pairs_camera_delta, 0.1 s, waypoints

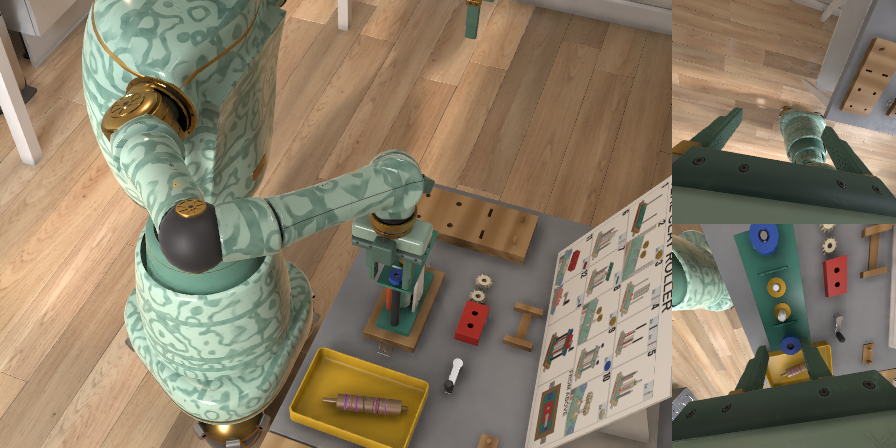R 84 80 1419, 1 67 74, 92 27 -27, 45. L 265 -387 1672, 2 66 75, -37 70 -61, 110. Base. Camera 1280, -2 -66 -75

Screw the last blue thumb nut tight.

R: position x=-14 y=+6 z=-5 rotation rx=+0.0 ry=-0.5 rz=-0.5 grip=-1 | L: position x=-1 y=+0 z=+0 rotation rx=+0.3 ry=+0.0 rz=+0.0 | base forward=+0 left=+0 turn_left=-0.1
